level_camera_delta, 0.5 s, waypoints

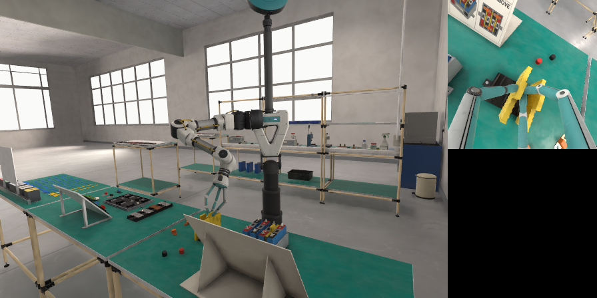R -86 489 1166, -34 82 -46, -81 0 59, 6, tips 0 -15 199, 5 5 198, -5 4 198. Base. Camera 622, -1 14 99, 100 4 0

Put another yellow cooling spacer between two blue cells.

R598415462499499500504t500521492i490483493m509483493 B500499500
